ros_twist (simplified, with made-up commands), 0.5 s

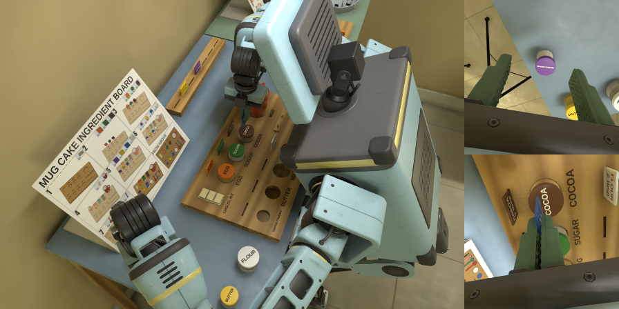R 384 -45 130, 0 0 -100, -100 1 0, 2. L 413 447 146, 0 0 -100, -59 -81 0, 64. Base. Camera 143 640 941, 22 -54 -81, -93 -37 -1

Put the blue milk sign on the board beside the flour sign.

right_twist: {linear: {x: -0.163, y: 0.136, z: -0.035}, angular: {x: 0.00, y: 0.00, z: 0.00}}
right_gripper: {position: 0.000}
left_twist: {linear: {x: 0.000, y: 0.000, z: 0.000}, angular: {x: 0.00, y: 0.00, z: 0.00}}
left_gripper: {position: 0.064}
cmd_vel: {linear: {x: 0.000, y: 0.000}, angular: {z: 0.000}}
